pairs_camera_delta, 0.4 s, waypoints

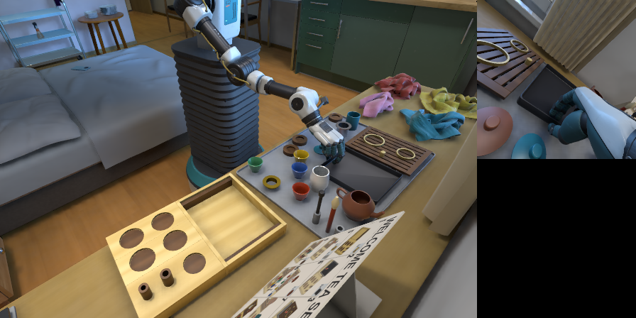R 327 -3 941, 18 86 48, 62 28 -73, 12, tips 15 33 124, 24 60 125, 6 60 125, -10 40 66, -22 39 60. Base. Camera 631, -4 -77 -63

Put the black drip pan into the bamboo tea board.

position x=+0 y=+4 z=+3 rotation rx=+0.0 ry=+0.1 rz=-0.1 grip=-1 thumb thumb_x=+0 thumb_y=+0 thumb_z=+0 index index_x=+0 index_y=+0 index_z=+0 middle middle_x=+0 middle_y=+0 middle_z=+0 ring ring_x=+0 ring_y=+0 ring_z=+0 little little_x=+0 little_y=+0 little_z=+0 | base forward=+0 left=+0 turn_left=+0.0
